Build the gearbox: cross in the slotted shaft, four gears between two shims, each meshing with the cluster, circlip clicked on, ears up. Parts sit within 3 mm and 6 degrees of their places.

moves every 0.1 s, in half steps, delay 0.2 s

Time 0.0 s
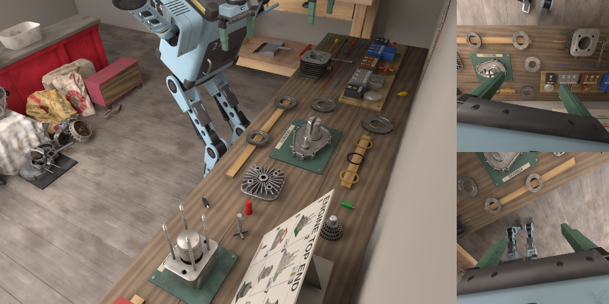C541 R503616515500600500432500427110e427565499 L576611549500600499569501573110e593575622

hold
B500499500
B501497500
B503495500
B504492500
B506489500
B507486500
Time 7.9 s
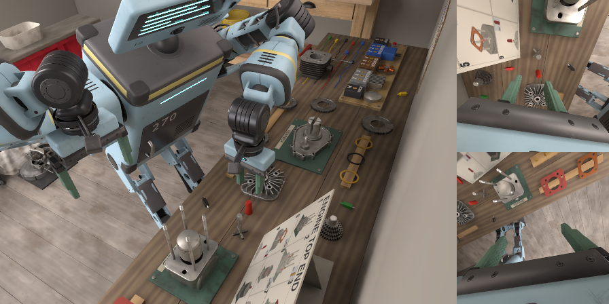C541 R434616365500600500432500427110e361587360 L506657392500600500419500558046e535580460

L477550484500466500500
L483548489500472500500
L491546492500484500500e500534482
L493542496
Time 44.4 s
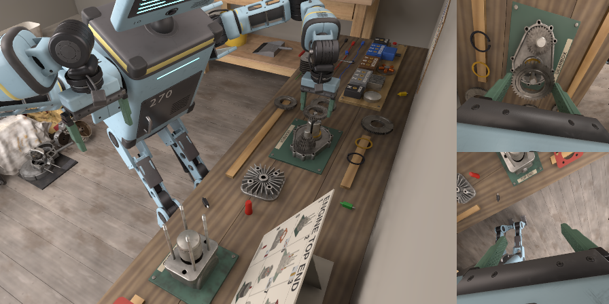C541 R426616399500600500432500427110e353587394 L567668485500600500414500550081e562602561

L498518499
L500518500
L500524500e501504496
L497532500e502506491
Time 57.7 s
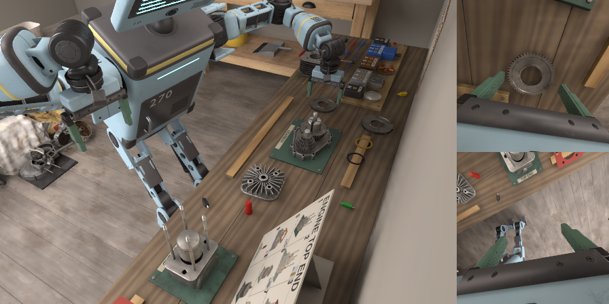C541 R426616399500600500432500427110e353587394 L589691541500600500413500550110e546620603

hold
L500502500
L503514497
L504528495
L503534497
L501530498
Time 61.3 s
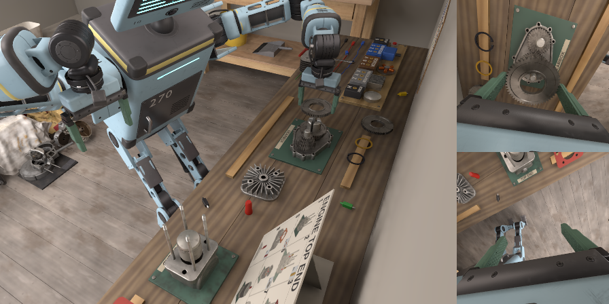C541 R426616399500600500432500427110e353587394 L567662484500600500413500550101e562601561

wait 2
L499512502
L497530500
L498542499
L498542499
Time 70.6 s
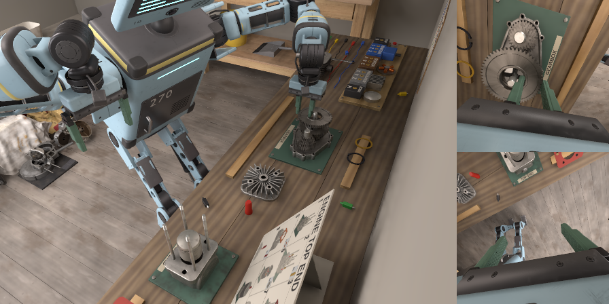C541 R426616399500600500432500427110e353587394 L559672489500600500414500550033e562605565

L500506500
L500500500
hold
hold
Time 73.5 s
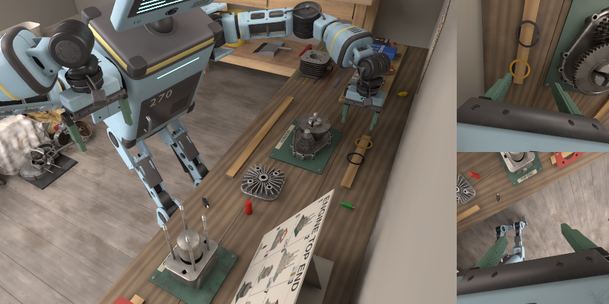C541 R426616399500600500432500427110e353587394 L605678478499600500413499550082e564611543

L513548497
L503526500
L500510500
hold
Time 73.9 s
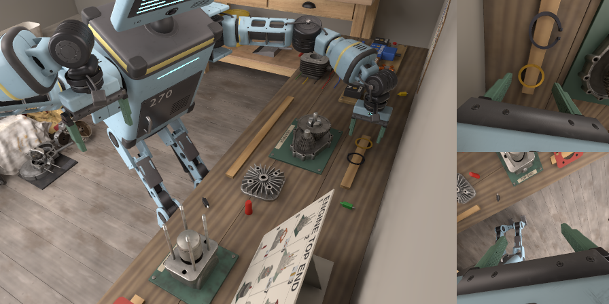C541 R426616399500600500432500427110e353587394 L611690476500600500413500550082e563619534

hold
hold
hold
L501510498
L505522497
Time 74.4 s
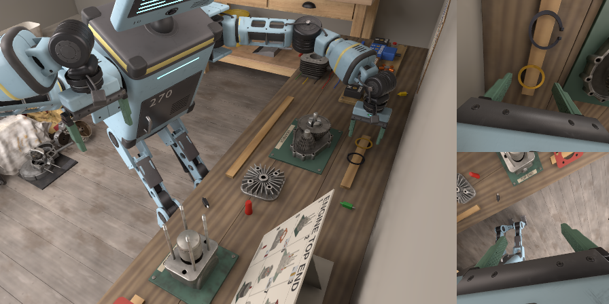C541 R426616399500600500432500427110e353587394 L611690476500600500413500550082e563620534

L503528497
L501524498
L500514500
hold
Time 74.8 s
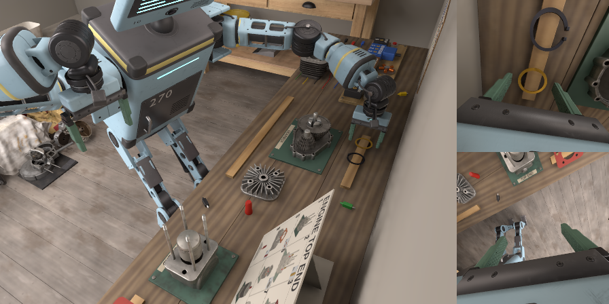C541 R426616399500600500432500427110e353587394 L612695476500600500413500550082e562622532

hold
L500500500500500500461
hold
hold
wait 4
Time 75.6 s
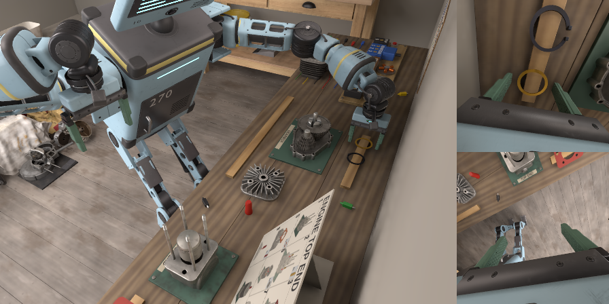C541 R426616399500600500432500427110e353587394 L612696476500600500413500550082e562623532

hold
hold
hold
L500484500500500500490
L496466502500500500490
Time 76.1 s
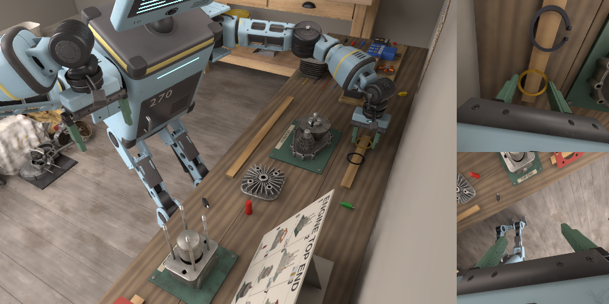C541 R426616399500600500432500427110e353587394 L612696476500600500413500550057e562623532

L482444503500500500490
L465432508
L444428511
L429436517e504450558
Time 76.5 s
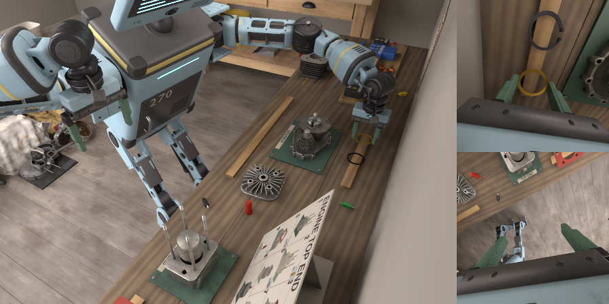C541 R426616399500600500432500427110e353587394 L610689476500600500413500550057e563619535

L424438518
L422440516
L419446517
L415454518
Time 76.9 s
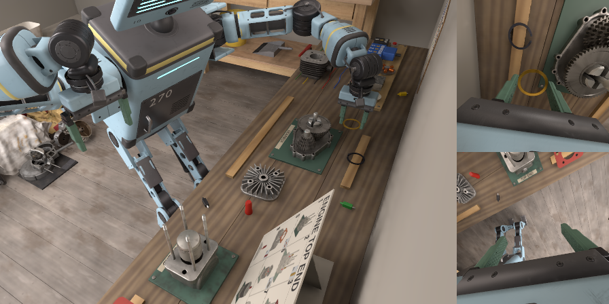C541 R426616399500600500432500427110e353586394 L596674479501600500413501550057e564608548

L414466517
L418476515
L436488512e495486519
L457496509
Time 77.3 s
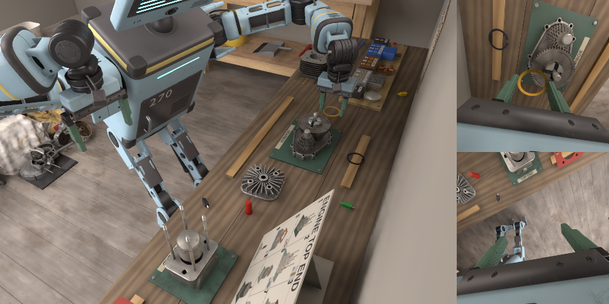C541 R426616399500600500432500427110e353587394 L578665483500600500414501550057e562603558

L478498505
hold
hold
hold
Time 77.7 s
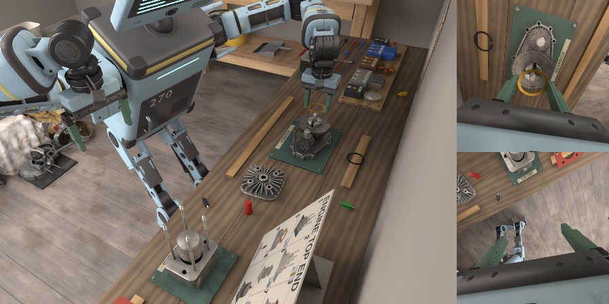C541 R426616399500600500432500427110e353587394 L567663485500600500413500550057e562602561

hold
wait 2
L500520500
L501538498
L501548498
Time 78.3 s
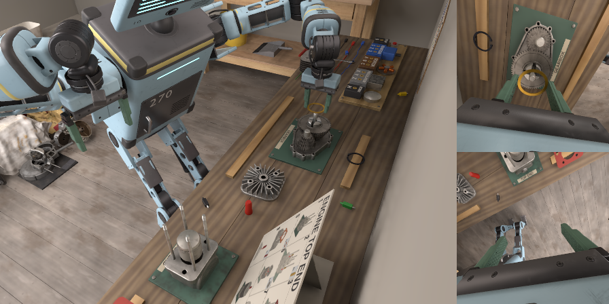C541 R426616399500600500432500427110e353587394 L567663485500600500413500550057e562602561

L500546500
L499538502
L500524500
L500520500
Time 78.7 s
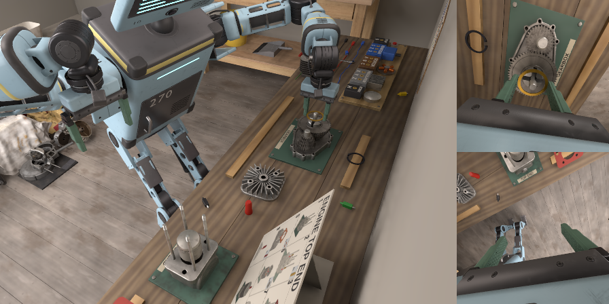C541 R426616399500600500432500427110e353587394 L567672485500600500413500550057e563605560

L500518500
L500512500
hold
hold
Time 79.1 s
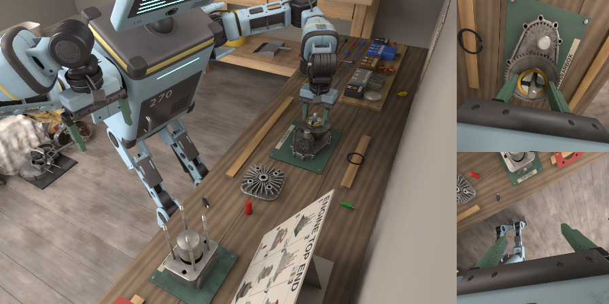C541 R426616399500600500432500427110e353587394 L568677485500600500413500550057e563608560

hold
L498498499500500500511
hold
hold
hold
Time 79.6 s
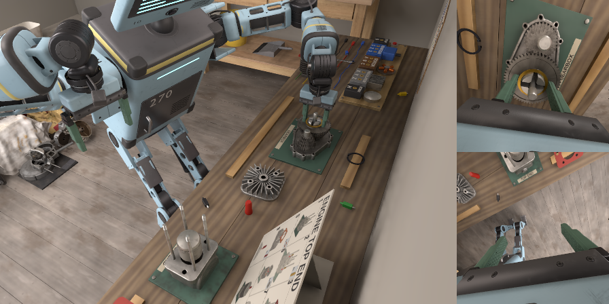C541 R426616399500600500432500427110e353587394 L568678485500600500413500550058e563608560

hold
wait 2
L502484501
L504462498
L513440487e496474492
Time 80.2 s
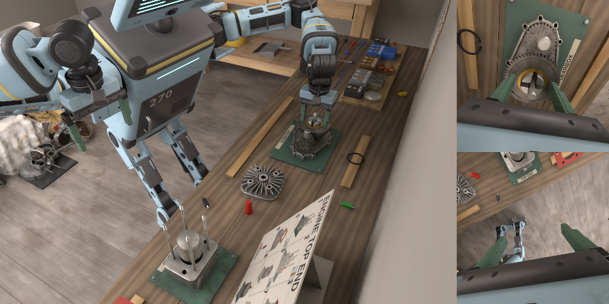C541 R426616399500600500432500427110e353587394 L567677485500600500413500550068e563608560

L529432474e496468476
L551456454e499478450
L569490438500500500514
L573522433
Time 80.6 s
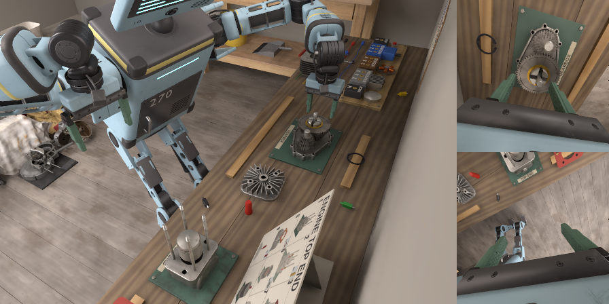C541 R426616399500600500432500427110e353587394 L572665481500600500413500550068e562603558

L570544436
L565558442
L563566445
L552574452
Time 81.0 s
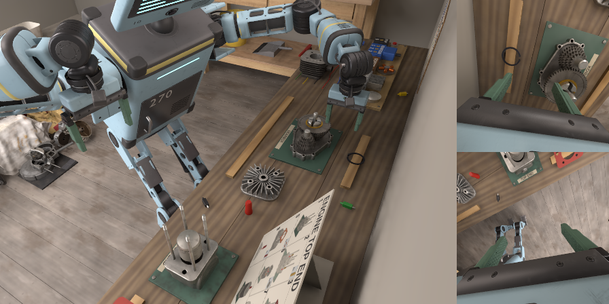C541 R426616399500600500432500427110e353587394 L588670467499600500413500550082e563605541

L543578460
L526566477
L509548492
L503526500
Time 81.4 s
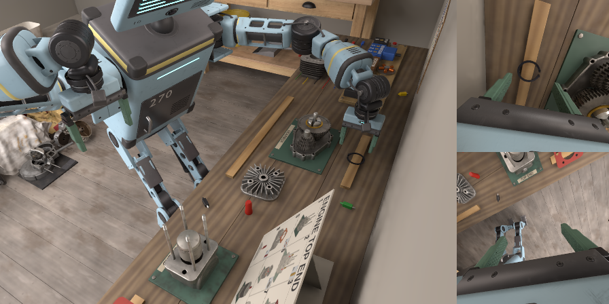C541 R426616399500600500432500427110e353587394 L598685457499600500413500550082e560616524

hold
hold
hold
hold
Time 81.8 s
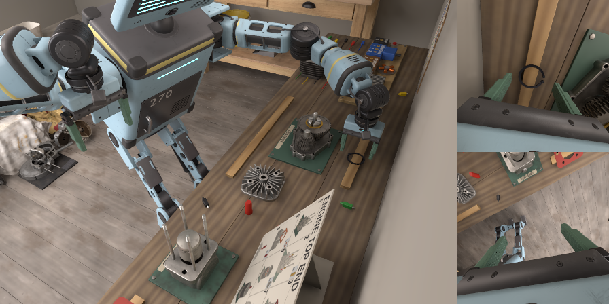C541 R426616399500600500432500427110e353587394 L599690457500600500413500550082e559620521

L501512498
L505524497
L503530497
L501526498
L500516500
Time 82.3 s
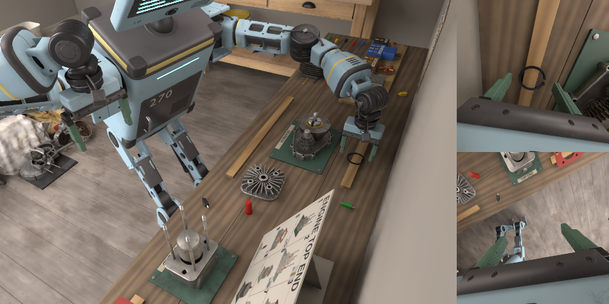C541 R426616399500600500432500427110e353587394 L599692457500600500413500550082e559622520

hold
hold
L500500500500502500460
hold
